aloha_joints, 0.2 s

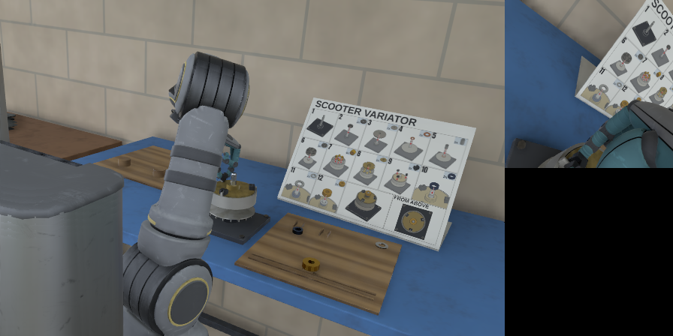R joints 16 16 54 98 -53 64 86, 491 158 113, 1 0 -100, 87 -49 1, 4, tips 13 27 104, 13 51 105, 6 38 52. Torso joints 444. Base. Camera -340 -296 456, 86 40 -32, 45 -89 9
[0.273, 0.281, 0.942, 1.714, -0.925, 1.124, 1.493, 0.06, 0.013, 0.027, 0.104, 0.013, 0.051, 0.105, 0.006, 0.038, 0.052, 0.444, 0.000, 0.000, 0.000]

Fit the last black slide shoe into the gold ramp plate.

[0.275, 0.279, 0.940, 1.722, -0.927, 1.118, 1.498, 0.00, 0.015, 0.040, 0.100, 0.015, 0.039, 0.100, 0.006, 0.038, 0.052, 0.444, 0.000, 0.000, 0.000]
